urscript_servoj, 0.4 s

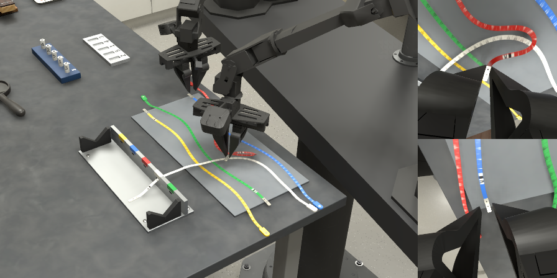R joints 51 31 93 0 56 129, 345 -119 34, 0 -1 -100, 98 20 0, 16. L joints 45 27 98 -6 55 93, 379 172 47, 7 6 -100, -70 71 -1, 6. Camera 842 1137 859, -32 -74 -59, -92 39 1
servoj([0.8891, 0.5411, 1.6264, 0.0005, 0.9800, 2.2588]) # right
rq_move(192) # right
servoj([0.7931, 0.4688, 1.7094, -0.1110, 0.9601, 1.6315]) # left
rq_move(230) # left

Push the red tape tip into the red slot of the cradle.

servoj([0.8280, 0.6652, 1.3693, -0.1958, 1.0387, 1.2662]) # left
rq_move(234) # left
